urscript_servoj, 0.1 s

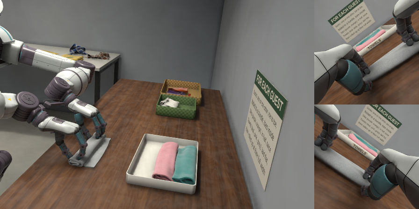R joints 132 69 -110 123 28 -52 78, 761 -300 831, 32 -2 -95, 95 4 32, 20, tips 22 36 153, 30 77 155, 6 76 155. L joints 110 22 -85 111 21 -87 81, 768 -120 830, 32 -1 -95, -94 10 -32, 21, tips 22 -37 153, 29 -79 155, 6 -78 155. Torso joints 290. Base. Camera 1151 -1237 1402, -10 94 -33, 99 14 9
servoj([2.3088, 1.2083, -1.9217, 2.1419, 0.4888, -0.9150, 1.3533]) # right
rq_move(212) # right
set_thumb([0.022, 0.036, 0.153]) # right
set_index([0.030, 0.077, 0.155]) # right
set_middle([0.006, 0.076, 0.155]) # right
servoj([1.9233, 0.3780, -1.4782, 1.9303, 0.3735, -1.5101, 1.4077]) # left
rq_move(210) # left
set_thumb([0.022, -0.037, 0.153]) # left
set_index([0.029, -0.079, 0.155]) # left
set_middle([0.006, -0.078, 0.155]) # left
set_torso([0.290])
set_base([0.000, 0.000, 0.0000])

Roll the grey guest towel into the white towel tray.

servoj([2.3073, 1.2069, -1.9214, 2.1361, 0.4904, -0.9111, 1.3515]) # right
rq_move(229) # right
set_thumb([0.022, 0.040, 0.153]) # right
set_index([0.030, 0.072, 0.155]) # right
set_middle([0.006, 0.072, 0.155]) # right
servoj([1.9233, 0.3768, -1.4768, 1.9251, 0.3762, -1.5071, 1.4050]) # left
rq_move(225) # left
set_thumb([0.022, -0.039, 0.153]) # left
set_index([0.029, -0.074, 0.155]) # left
set_middle([0.006, -0.073, 0.155]) # left
